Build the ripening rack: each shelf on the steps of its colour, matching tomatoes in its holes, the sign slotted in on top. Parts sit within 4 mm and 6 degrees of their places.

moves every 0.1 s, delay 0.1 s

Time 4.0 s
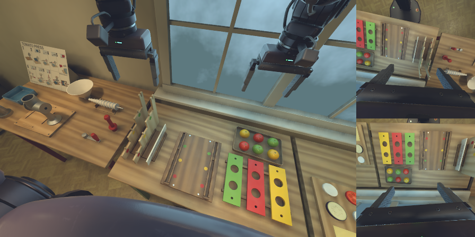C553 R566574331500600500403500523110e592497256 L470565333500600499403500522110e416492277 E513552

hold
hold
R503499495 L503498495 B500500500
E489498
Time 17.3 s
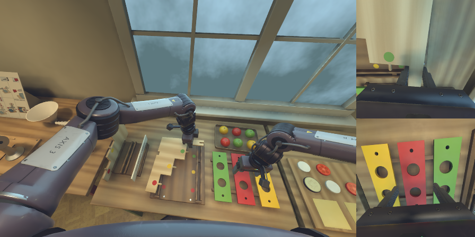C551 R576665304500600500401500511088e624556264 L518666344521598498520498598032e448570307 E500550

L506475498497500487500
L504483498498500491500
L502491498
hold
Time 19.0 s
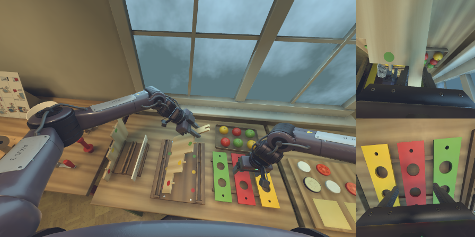C551 R577665304500600500401500511088e625556264 L527641344573568490516496599032e420576302 E500550

L508479499496499478500e493519489
L507483499496499477500e497522489
L506485499497499477500
L505489499497499478500
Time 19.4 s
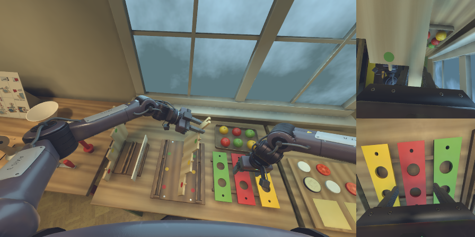C551 R577665304500600500401500511088e625556264 L531631344593534489513497599032e415587295 E500550

L505492499497500479500
L504495499497500482500
L502497499497499487500
L501498499498499493500
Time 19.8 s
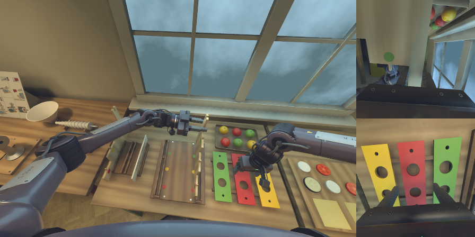C551 R577665304500600500401500511088e625556264 L533629345599504489511497599032e419596291 E500550

hold
hold
L499499498500500500500
hold
L499500498500501499500
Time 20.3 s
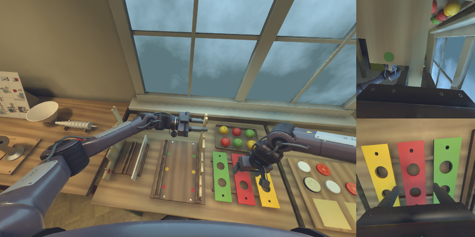C551 R577665304500600500401500511088e625556264 L533628345599500489511497599032e420596291 E500550

L499502498
L500504498501501499500
L500504498
L499504498
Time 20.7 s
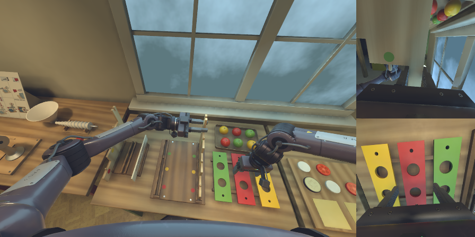C551 R577665304500600500401500511088e625556264 L534630344599499488512496599032e421596291 E500550

L499504498
L499504498
L499505497
L499505497
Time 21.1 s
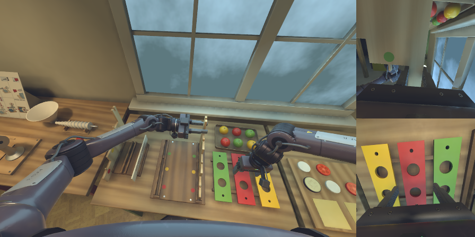C551 R577665304500600500401500511088e625556264 L534632344599499488512495599032e422597291 E500550

L499503496
L499502495
L499503496499500500500
L499503499498500500500
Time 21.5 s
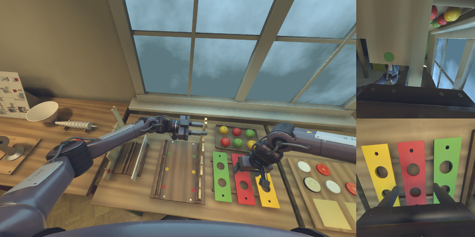C551 R577665304500600500401500511088e625556264 L534634343599499488512496599032e422598291 E500550

L499504501
L499504501498500500500
L499504500
L499504500499500500500
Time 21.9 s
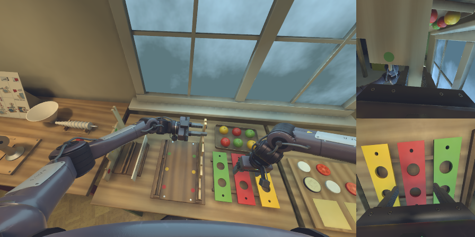C551 R577665304500600500401500511088e625556264 L534636344599499488512498599032e424598291 E500550

L499504499499500500500
hold
hold
L499500497501500500525
hold
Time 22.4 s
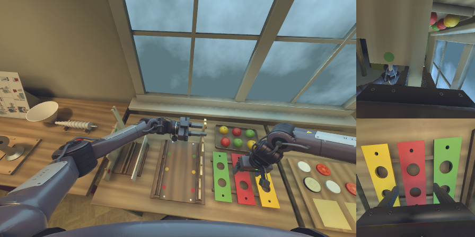C551 R577665304500600500401500511088e625556264 L534638345599499488512500599032e425598291 E500550

hold
hold
hold
hold
hold
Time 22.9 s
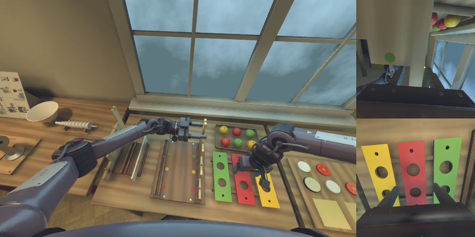C551 R577665304500600500401500511088e625556264 L534638344599499488512499599057e425598291 E500550

L499499500
hold
hold
hold
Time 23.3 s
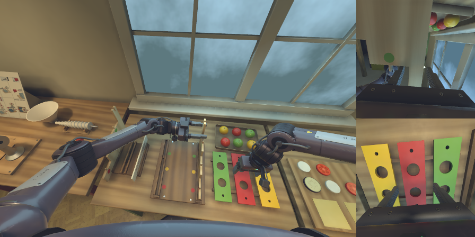C551 R577665304500600500401500511088e625556264 L534638344599499488512499599057e425598291 E500550

hold
L492497499
L483495500500500501500
L471492501501500504500
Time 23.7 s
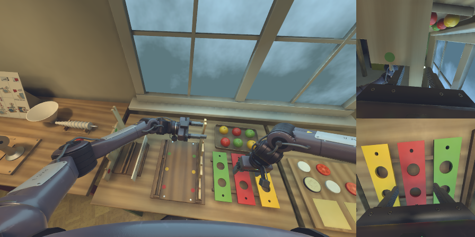C551 R577665304500600500401500511088e625556264 L533638344599499488512499599057e424598291 E500550

L462490501502500510500
L456492500502500522500
L453495498503500534500
L450495498505500539500
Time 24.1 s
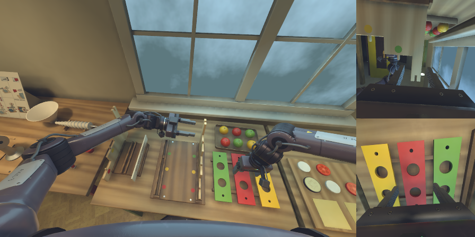C551 R577665304500600500401500511088e625556264 L518635345598518489511499599057e409590290 E500550

L448495498505502539500e481443510
L446496497506508538500e497446515
L445496497507514536479e509451516
L447496496508521532500e518452518
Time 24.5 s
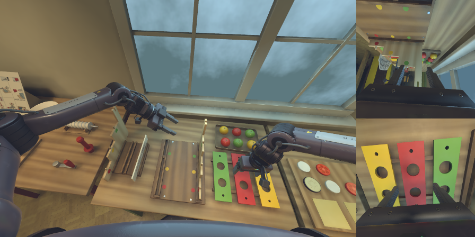C550 R577665304500600500401500511088e625556264 L492633345566574488519498598057e400562295 E500550

L449496497510526528500e520458515
L452496498511529524500e519459511
L454496498512532521500e517457506
L454496500514534517500e508462499
